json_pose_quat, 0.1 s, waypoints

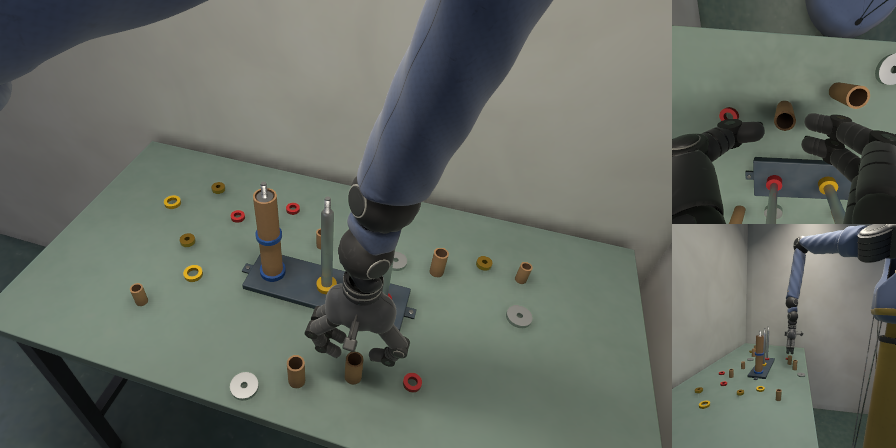R -32 -703 88, 0 0 -100, 87 49 0, 45, tips 0 -34 159, 15 33 160, -15 33 160. Base. Camera -330 -358 859, 51 -49 -71, -68 -74 2
{"arm": {"position": [-0.032, -0.703, 0.088], "rotation": [0.000, -0.503, -0.864, -0.001], "gripper": 0.045, "thumb": [0.000, -0.034, 0.159], "index": [0.015, 0.033, 0.160], "middle": [-0.015, 0.033, 0.160]}, "base": [0.000, 0.000, 0.000]}

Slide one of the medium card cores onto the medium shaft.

{"arm": {"position": [-0.032, -0.702, 0.062], "gripper": 0.037, "thumb": [0.000, -0.030, 0.159], "index": [0.015, 0.029, 0.160], "middle": [-0.015, 0.029, 0.160]}}
